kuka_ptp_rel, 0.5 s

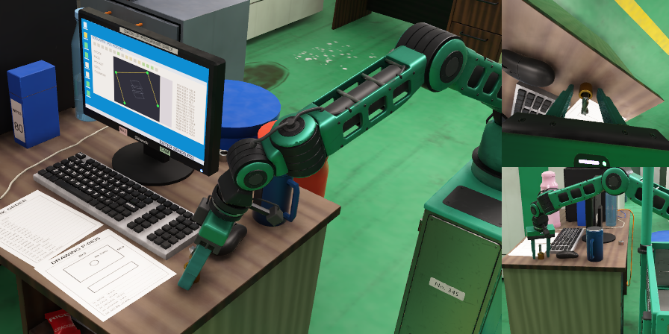R joints -74 59 0 57 24 48 29, 588 729 18, 31 14 -94, -42 91 0, 58. Camera -53 1490 864, 49 -70 -52, -79 -61 8

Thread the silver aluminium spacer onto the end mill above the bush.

PTP_REL {A1 -0.81, A2 -3.21, A3 -0.87, A4 -0.14, A5 0.74, A6 3.40, A7 -0.98}
GRIP(60.7)
